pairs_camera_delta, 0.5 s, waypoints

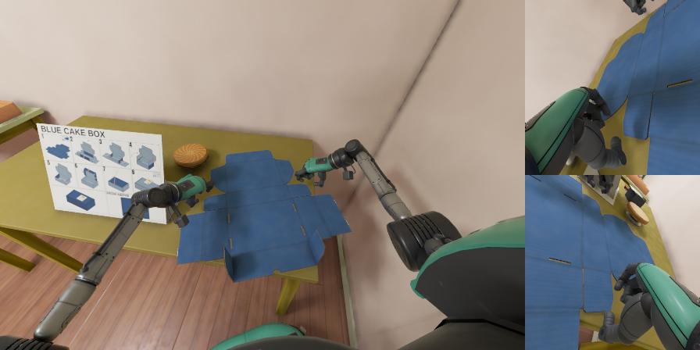R 181 36 766, -12 68 72, -95 -28 11, 23, tips 16 20 106, 17 73 108, 6 44 74, -10 40 66, -21 39 60. L -217 78 700, -1 40 91, -66 68 -31, 23, tips 16 -20 107, 17 -73 107, 6 -44 75, -10 -40 66, -22 -39 59. Base. Head -18 42. Camera 592, 2 -71 -71

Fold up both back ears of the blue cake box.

R: position x=-1 y=+16 z=+17 grip=+1 thumb thumb_x=+0 thumb_y=+0 thumb_z=+0 index index_x=+0 index_y=+0 index_z=+0 middle middle_x=+0 middle_y=+0 middle_z=+0 ring ring_x=+0 ring_y=+0 ring_z=+0 little little_x=+0 little_y=+0 little_z=+0 | L: position x=+0 y=+16 z=+18 grip=-1 thumb thumb_x=+0 thumb_y=+0 thumb_z=+0 middle middle_x=+0 middle_y=+0 middle_z=+0 ring ring_x=+0 ring_y=+0 ring_z=+0 little little_x=+1 little_y=+0 little_z=+1 | base forward=+0 left=+0 turn_left=+0.0
